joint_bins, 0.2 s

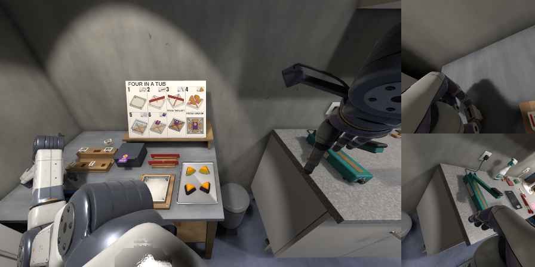R joints 116 14 -80 107 -98 100 -88, 449 43 331, 0 0 -100, 100 0 0, 96, tips 15 -12 123, 21 106 124, 4 106 125, -13 107 122, -28 104 102. L joints -39 31 95 87 2 -106 70, -138 757 31, 0 0 -100, 94 -35 0, 12, tips 15 -27 124, 15 -66 126, 7 -44 74, -10 -40 66, -21 -39 60. Torso joints 684. Base. Camera 109 64 550, 55 59 -60, 73 -68 0

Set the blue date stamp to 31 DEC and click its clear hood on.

128 128 128 128 128 128 128 255 128 128 128 128 128 128 128 128 128 128 128 128 128 128 128 128 128 128 129 128 128 127 0 128 121 126 129 135 125 128 128 126 128 128 126 128 128 126 128 128 128 128
